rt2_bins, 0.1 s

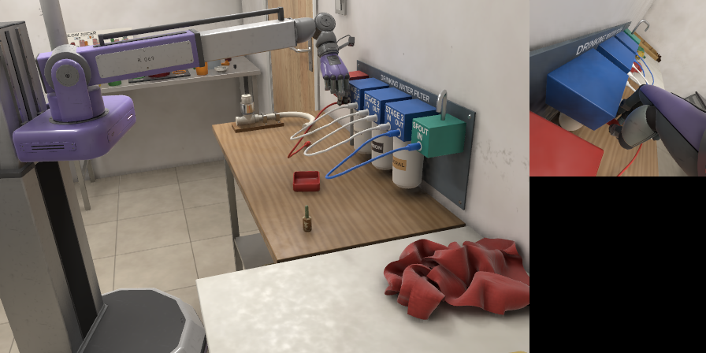R 787 177 992, 4 1 -100, 25 -97 0, 6, tips 14 38 121, 24 61 123, 6 59 124, -8 29 64, -17 31 57. Base. Camera 683 -1296 1415, -9 91 -41, 100 7 -6

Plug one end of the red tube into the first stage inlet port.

0 129 129 128 128 128 128 255 128 128 128 128 128 128 128 128 128 128 128 128 128 128 128 128 128 128
